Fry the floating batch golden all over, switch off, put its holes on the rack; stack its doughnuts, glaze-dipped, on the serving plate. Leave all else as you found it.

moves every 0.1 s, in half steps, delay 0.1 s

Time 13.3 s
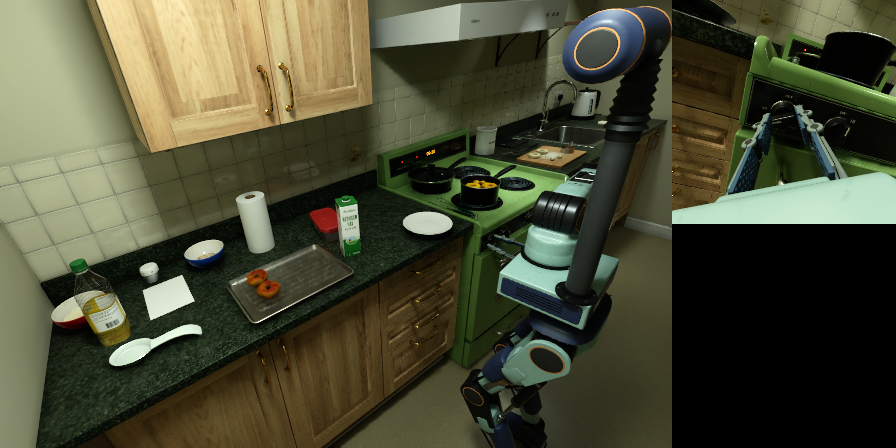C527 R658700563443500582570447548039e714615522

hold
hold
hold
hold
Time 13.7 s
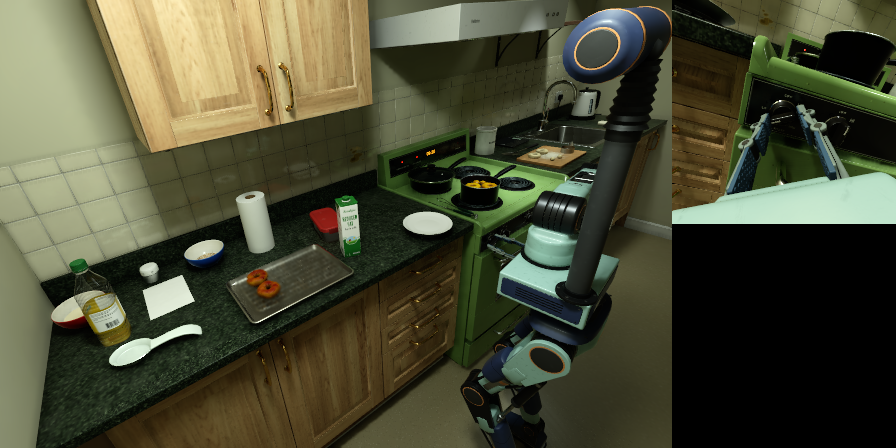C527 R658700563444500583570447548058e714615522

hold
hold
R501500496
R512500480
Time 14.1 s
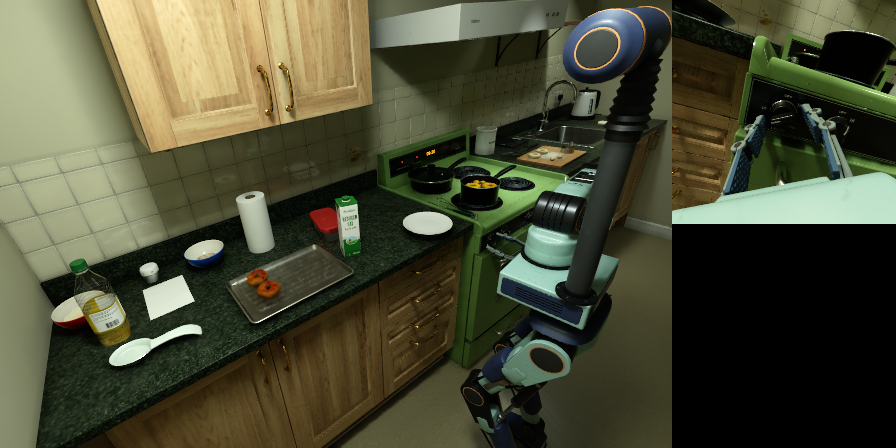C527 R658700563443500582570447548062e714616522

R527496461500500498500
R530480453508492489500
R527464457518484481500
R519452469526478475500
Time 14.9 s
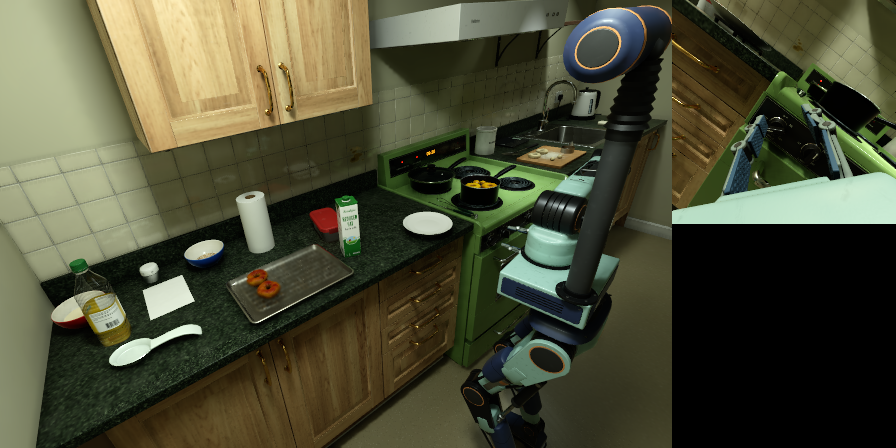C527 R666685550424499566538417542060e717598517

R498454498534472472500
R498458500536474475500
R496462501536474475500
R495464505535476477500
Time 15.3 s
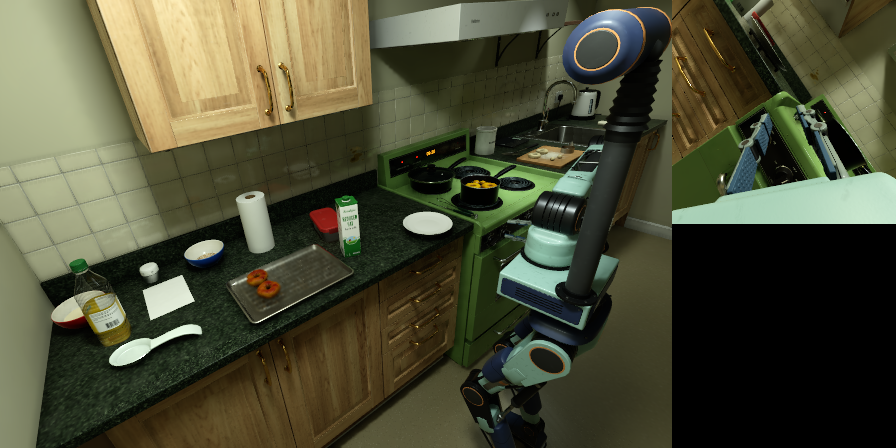C527 R665675550412500548512403523046e712588518

R494466507535476477500
R495466505535474477500
R495466505535474477500
R494466507535474477500
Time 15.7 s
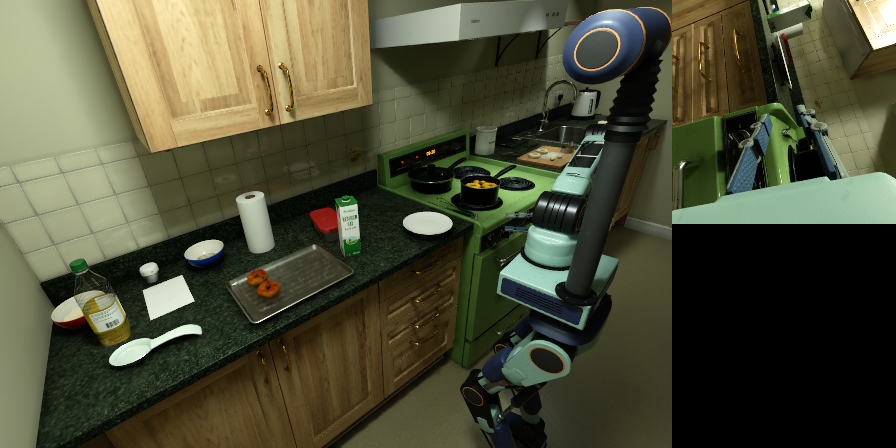C527 R664667551405506531492400496046e707579519

R492468509535474479500
R492472509537474481500
R492474509539474481500
R491474512538472483500
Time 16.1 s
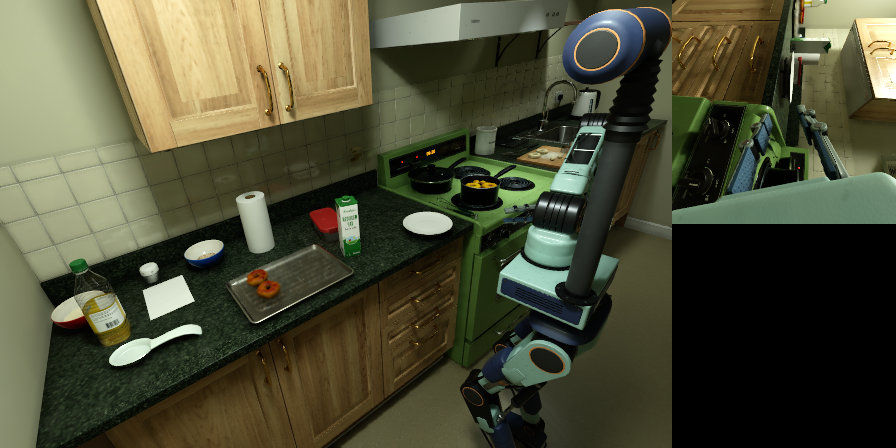C527 R662661553402515515480408465046e701571519

R491476514536472485500
R491480514538472485500
R489482514538470485500
R488482516537470487500
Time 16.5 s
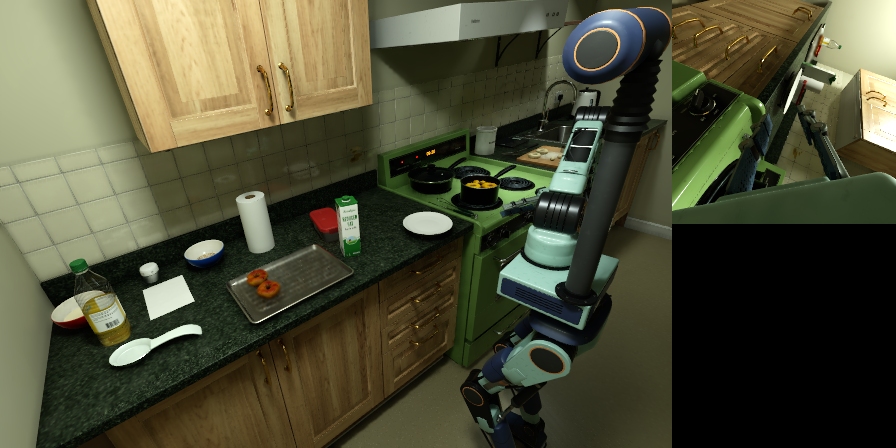C527 R660656556403525499482425437046e696566520

R486482518537470487500
R488482516537470487500
R488482516537470487500
R490484518539470488500
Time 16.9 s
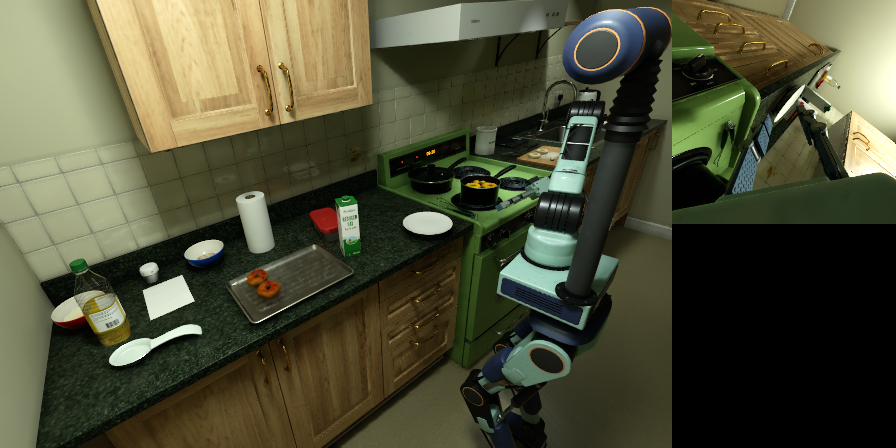C527 R658652560408536485493448415046e690561521

R490484518539470488500
R488484516537470487500
R488484516537470487500
R488484518537470487500
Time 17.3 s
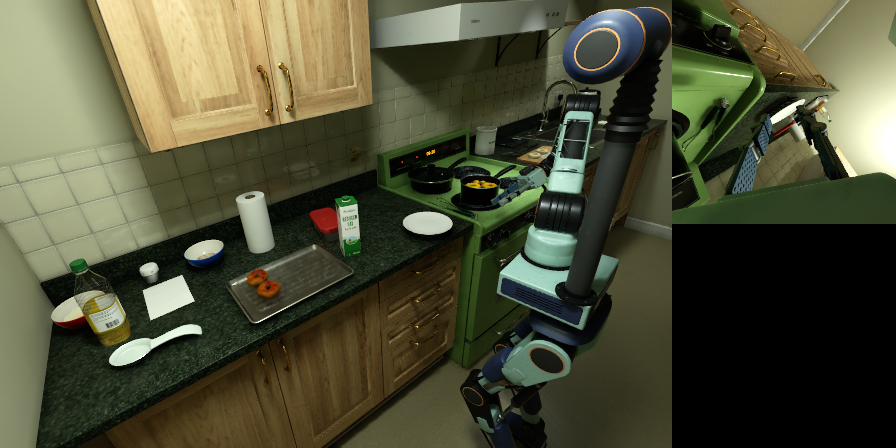C527 R655649564417550477511475404046e685556520

R488484518535470487500
R488488518535468489500
R488490520535466489500
R488492520533464490500e482486496
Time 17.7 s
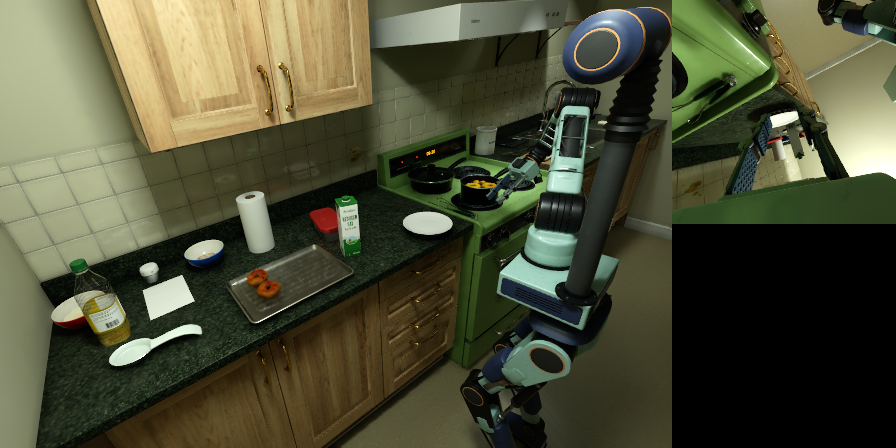C527 R653646568428564474533499406046e679551518

R485494521531462490500e484488499
R487498522531462490500
R485498521529462490500
R485498521529462490500
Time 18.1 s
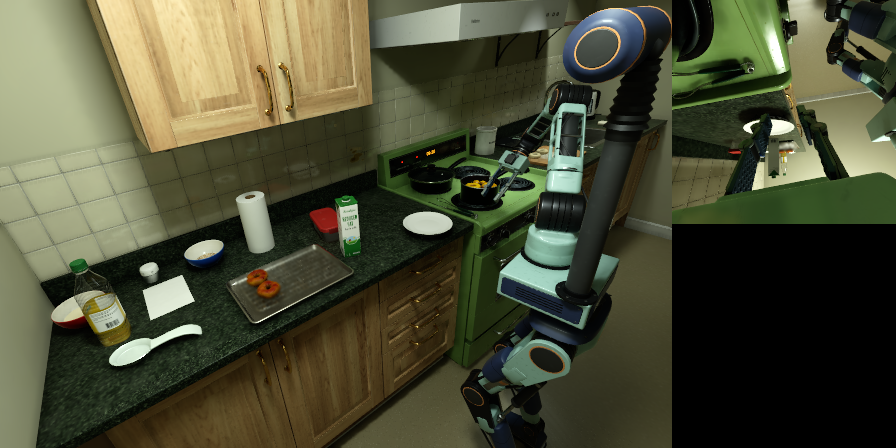C527 R649645572441575471560516421046e674548518

R485498523529460490500
R485500523528460492500
R485500523528460492500
R485498523529460490500
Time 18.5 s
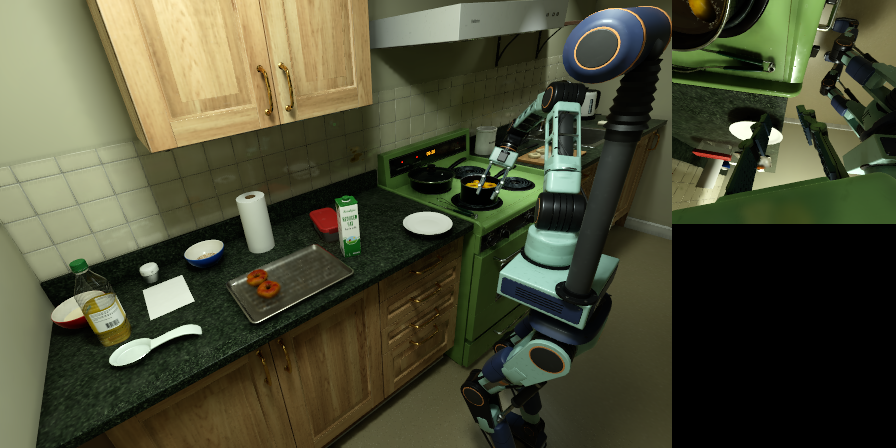C527 R646645578456585472581526448046e669546518

R485496523529460490500
R485498523529460490500
R487500524529460490500
R485498521529460490500
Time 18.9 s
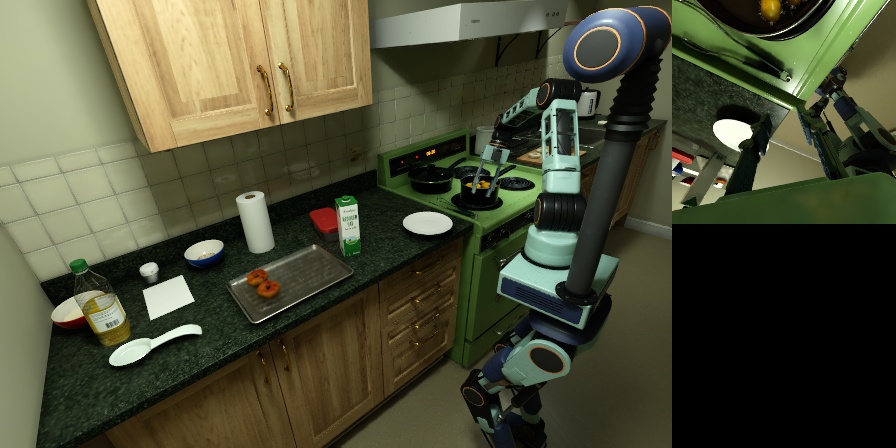C527 R643644583470593481595526481046e664543516

R485498521528460492500
R484498525530460492500
R484500525529460490500
R485498523529460490500
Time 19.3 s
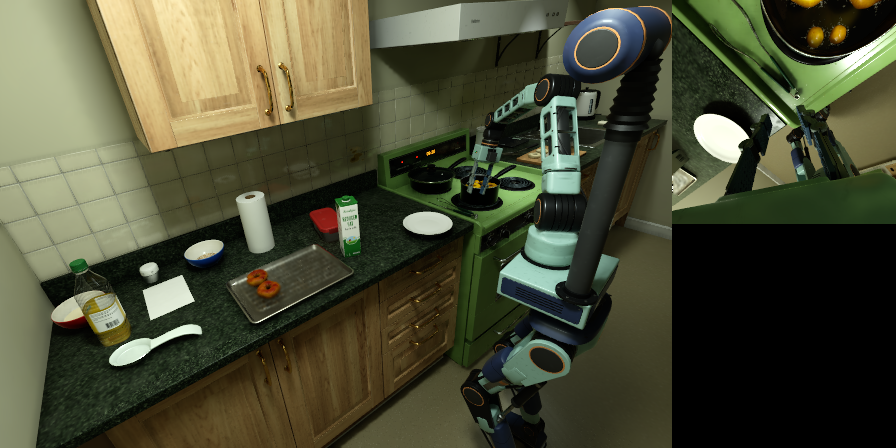C527 R640644588481598494597520516046e660539512

R485496523529460490500
R487496522529462490500
R485498523528464492500
R486500518522470494500
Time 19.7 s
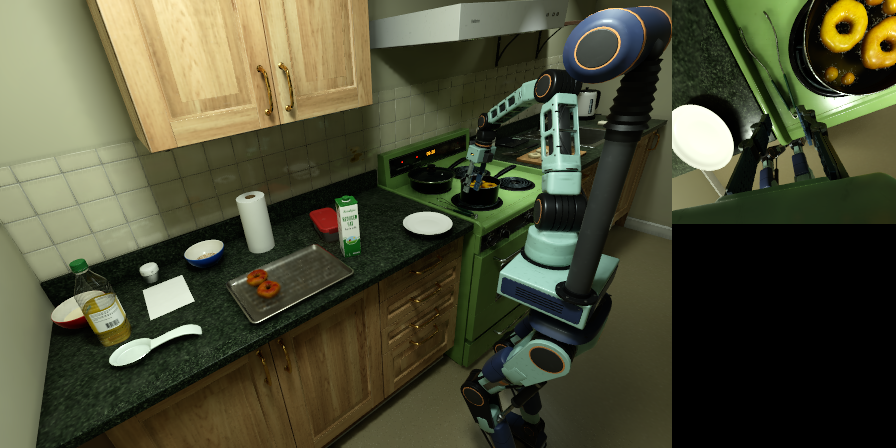C527 R636644593487599511588506547046e658536507

R491498512515478495500
R496498507509488498500
hold
hold
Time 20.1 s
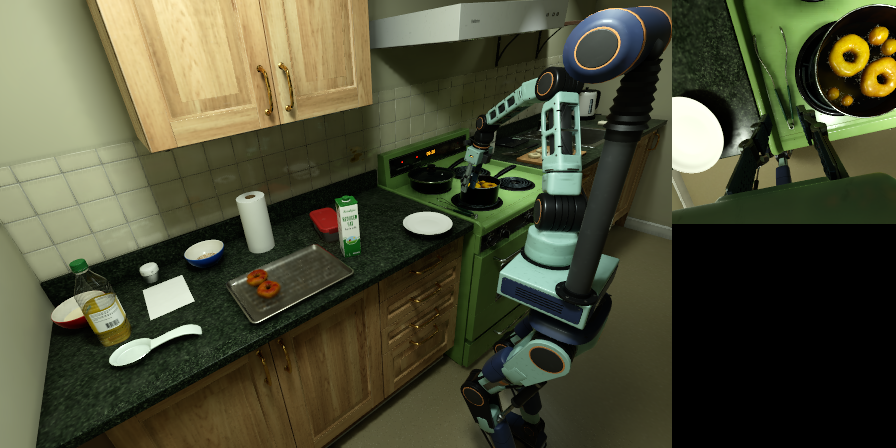C527 R635643595488598517582500557046e658535506

hold
hold
hold
hold
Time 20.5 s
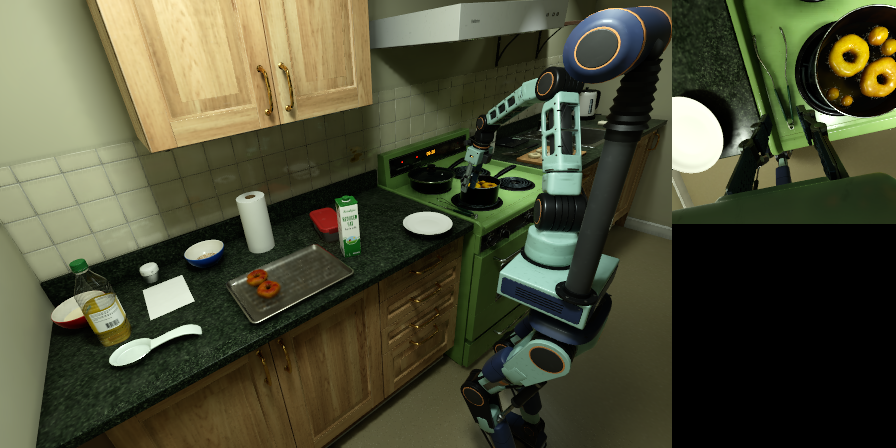C527 R635643595488598517582500557046e658535506

hold
hold
hold
hold
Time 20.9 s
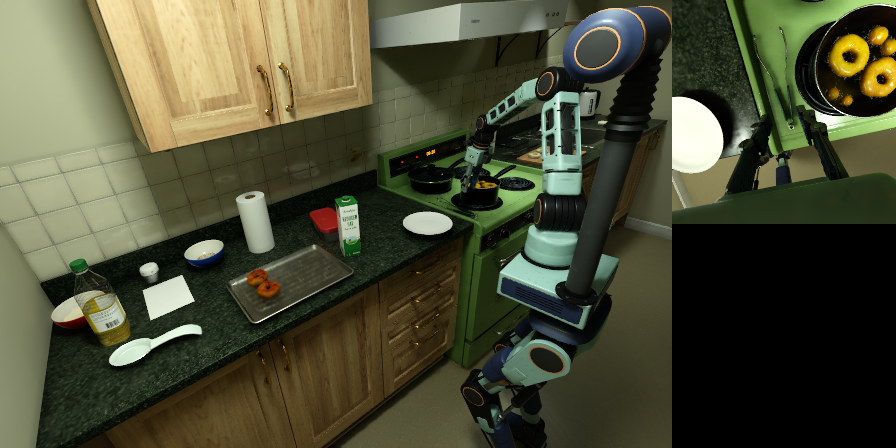C527 R635643595488598517583500556046e658535506

hold
hold
hold
hold
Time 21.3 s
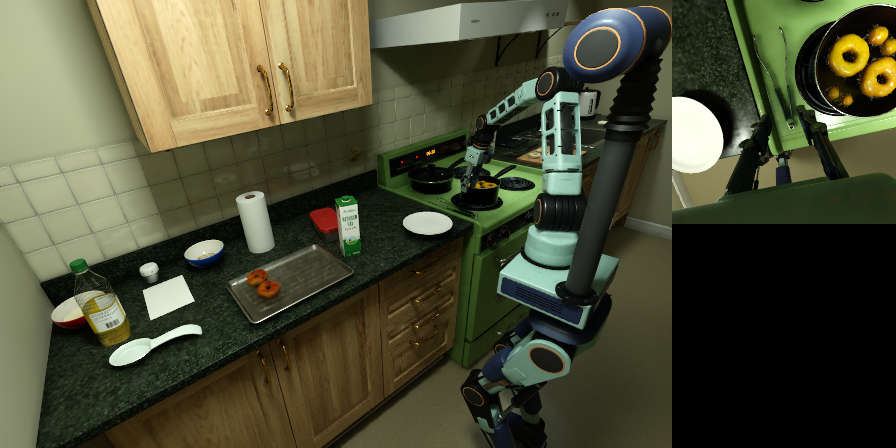C527 R635643595488598517583500556046e658535506

hold
hold
hold
hold
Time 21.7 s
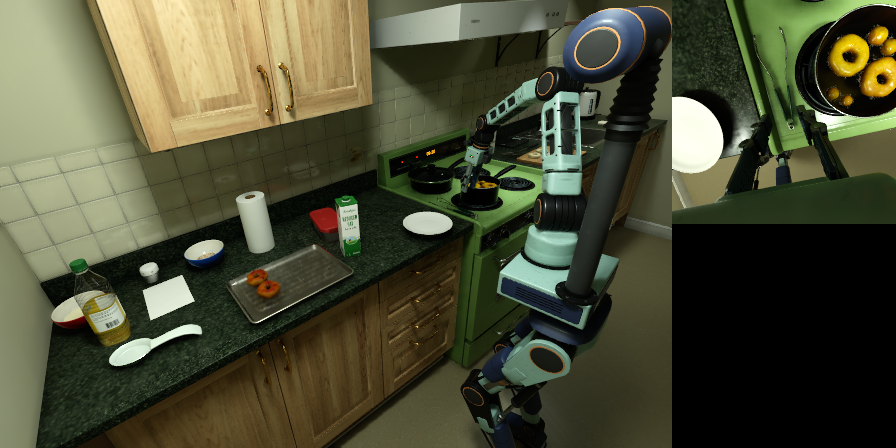C527 R635643595488598517583500556046e658535506

hold
hold
hold
hold
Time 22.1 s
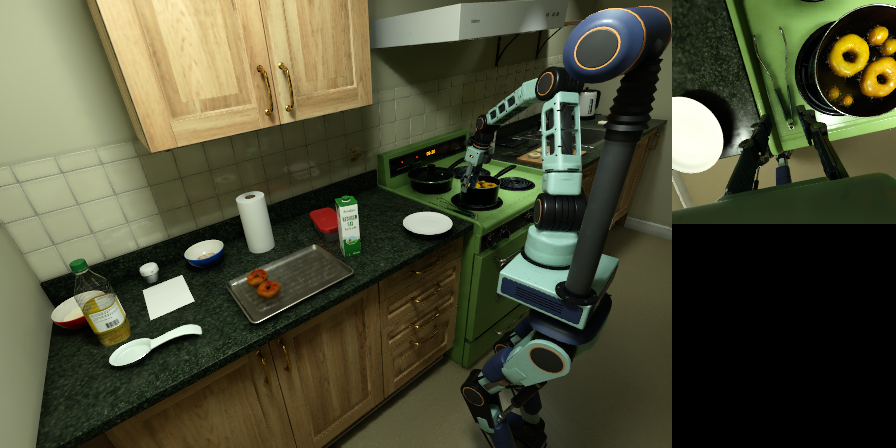C527 R635643595488598517583500556046e658535506

hold
hold
hold
hold
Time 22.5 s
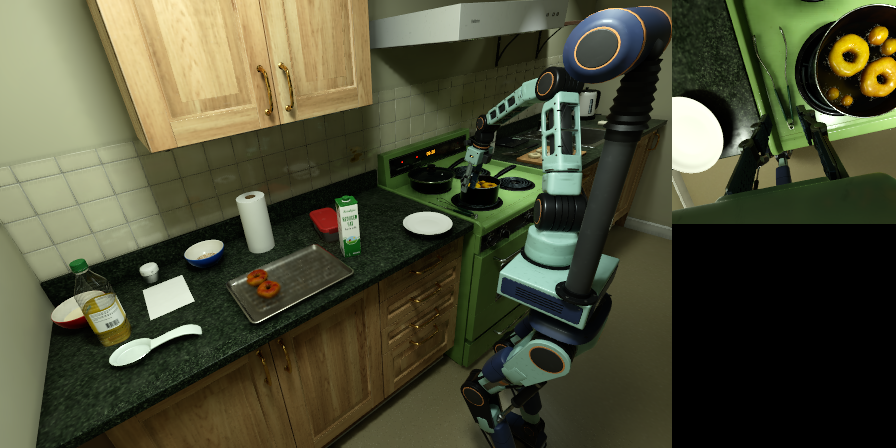C527 R635643595488598517583500556046e658535506

hold
hold
hold
hold
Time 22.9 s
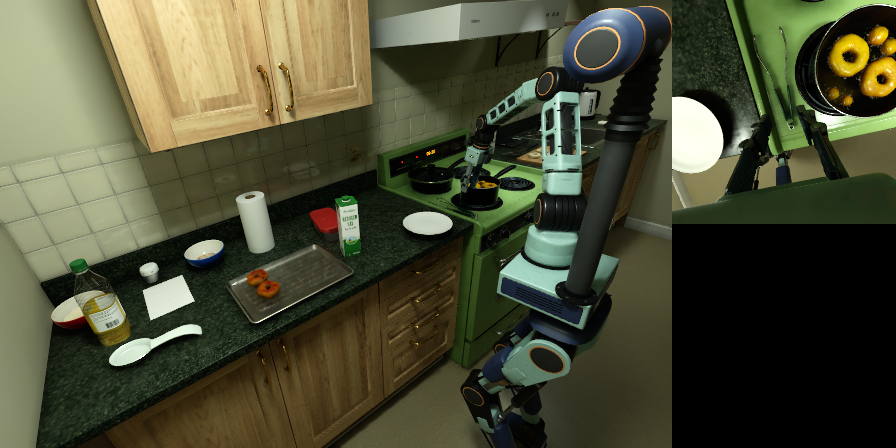C527 R635643595488598517583500556046e658535506

hold
hold
hold
hold
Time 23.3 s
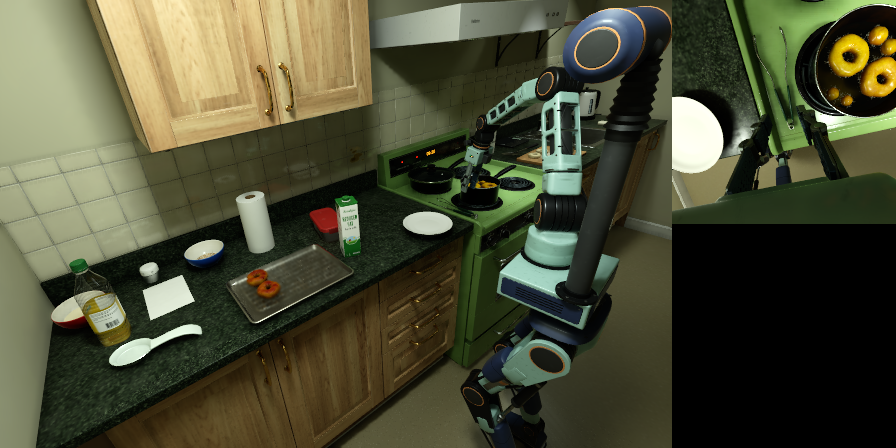C527 R635643595488598517583500556046e658535506

hold
hold
hold
hold
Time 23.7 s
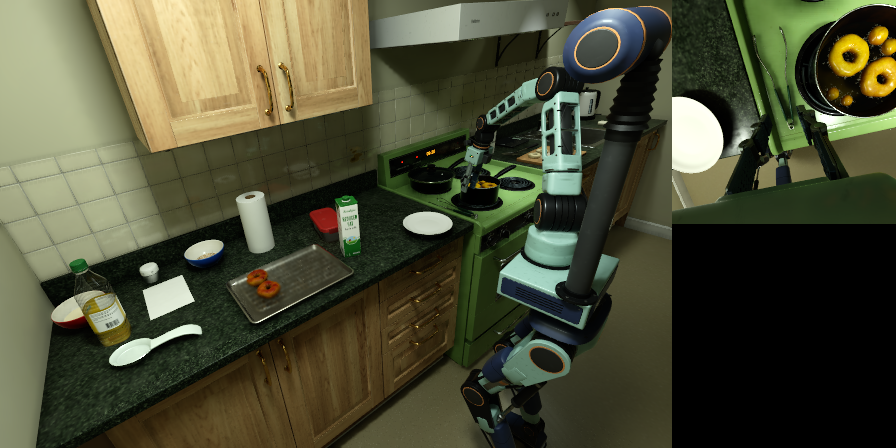C527 R635643595488598517583500556046e658535506

hold
hold
hold
hold
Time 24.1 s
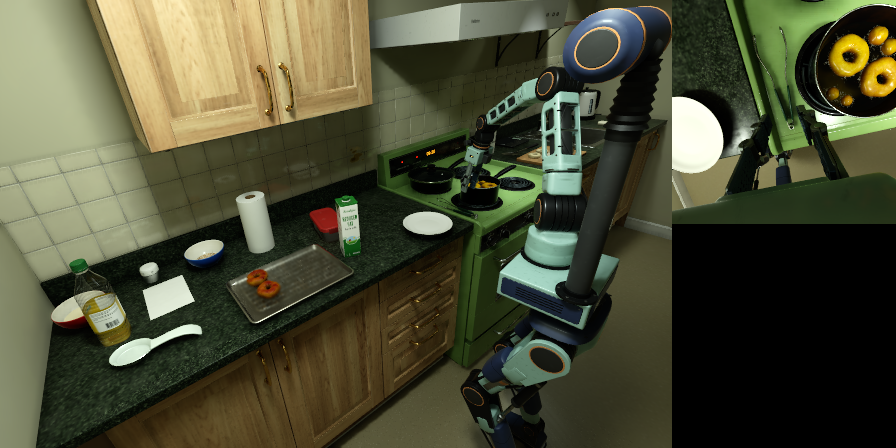C527 R635643595488598517583500556046e658535506

hold
hold
hold
hold
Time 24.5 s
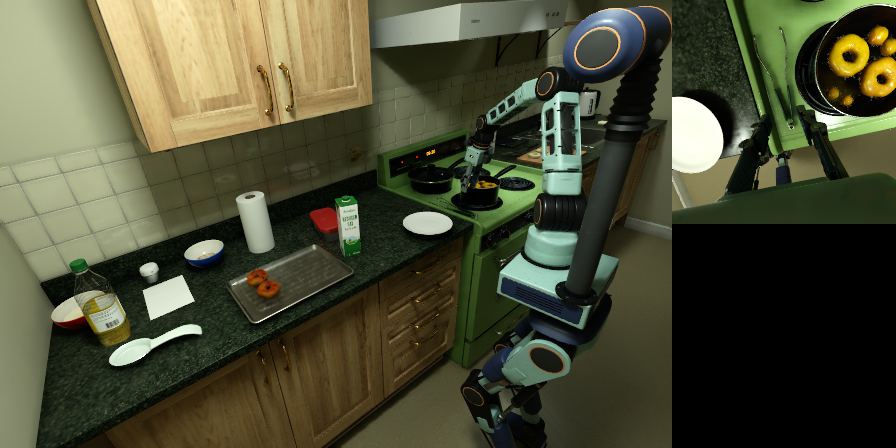C527 R635643595488598517583500556046e658535506

hold
hold
hold
hold
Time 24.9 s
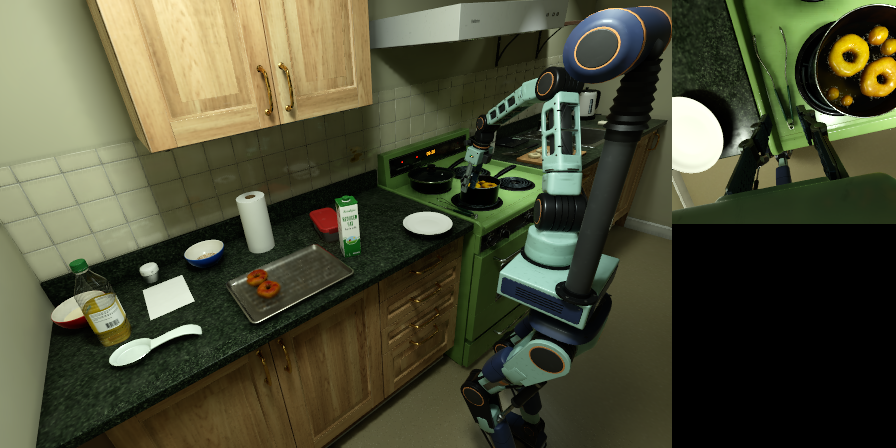C527 R635643595488598517583500556046e658535506

hold
hold
hold
hold
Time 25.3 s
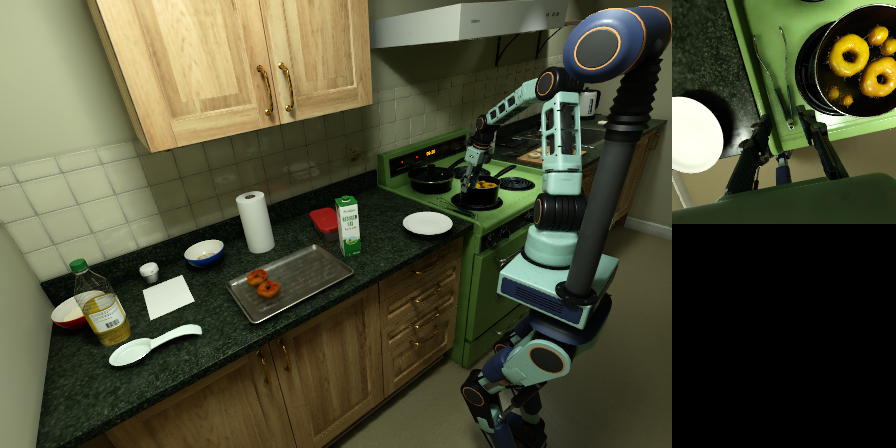C527 R635643595488598517583500556046e658535506

hold
hold
hold
hold
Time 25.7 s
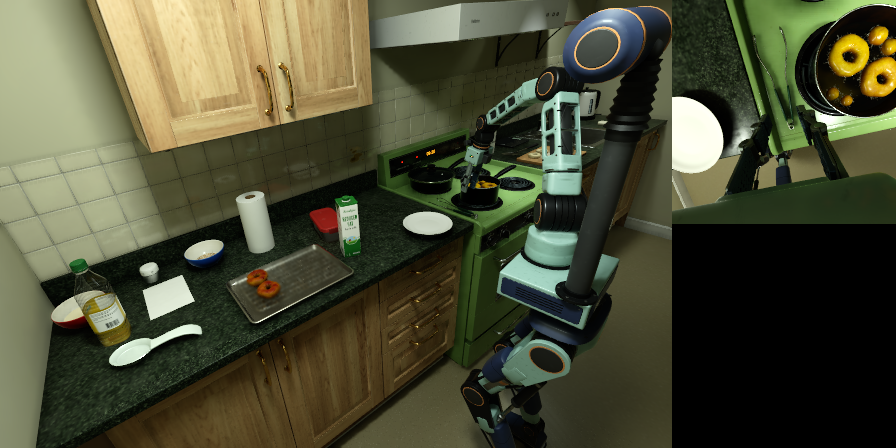C527 R635643595488598517583500556046e658535506

hold
hold
hold
hold
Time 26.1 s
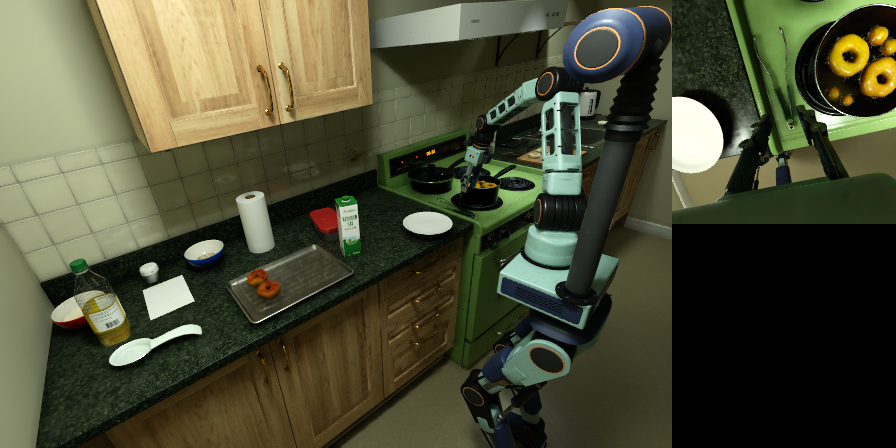C527 R635643595488598517583500556046e658535506

hold
hold
hold
hold
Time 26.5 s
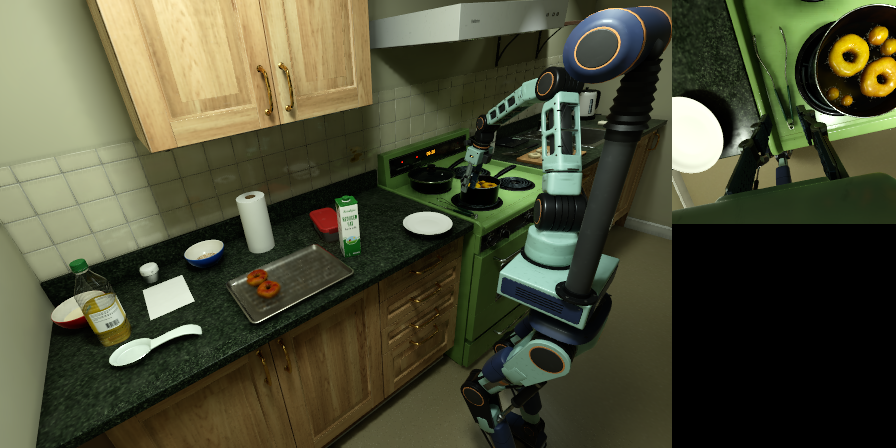C527 R635643595488598517583500556046e658535506

hold
hold
hold
hold
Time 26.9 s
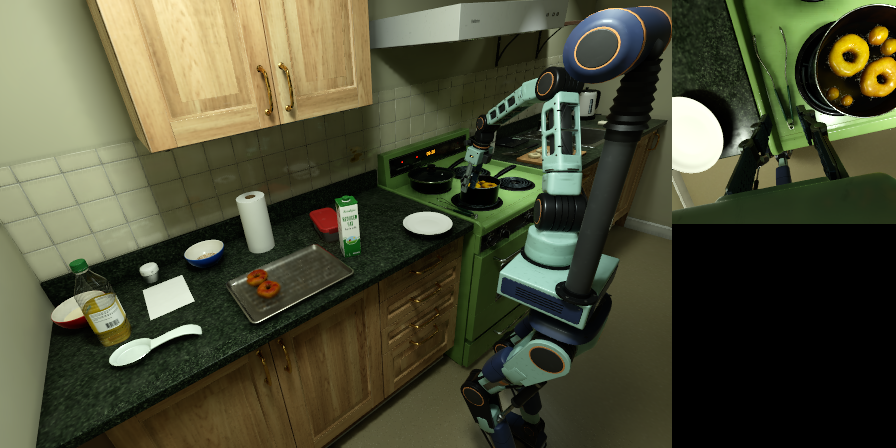C527 R635643595488598517583500556046e658535506

hold
hold
hold
hold
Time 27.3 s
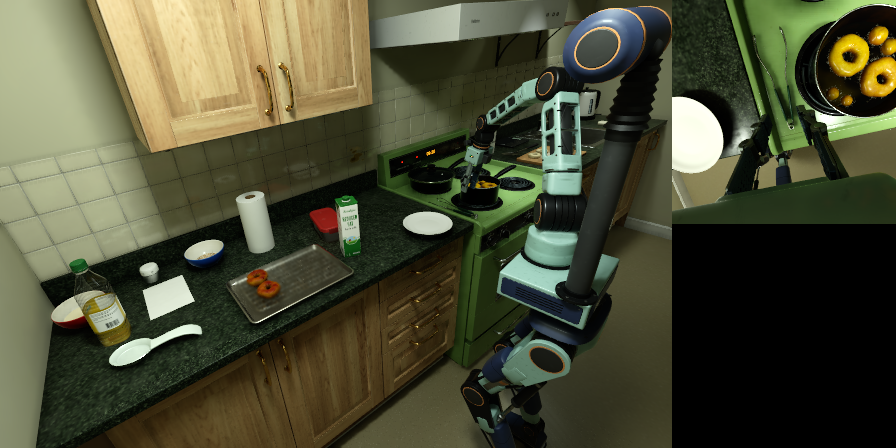C527 R635643595488598517583500556046e658535506

hold
hold
hold
hold
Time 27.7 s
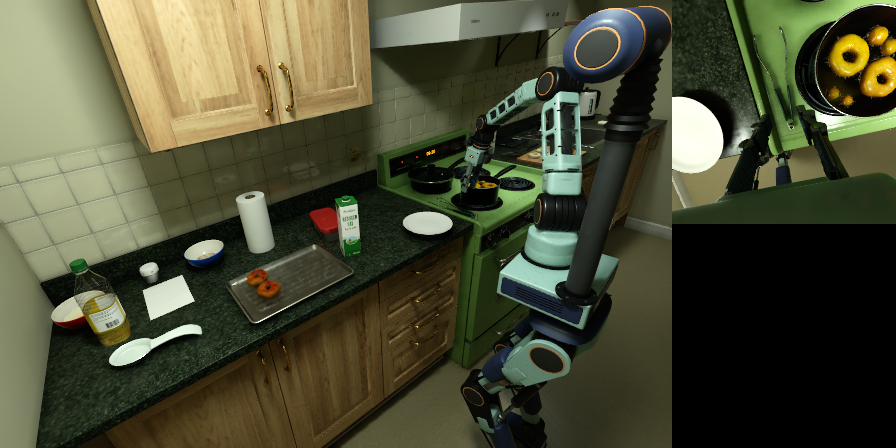C527 R635643595488598517583500556046e658535506

hold
hold
hold
hold
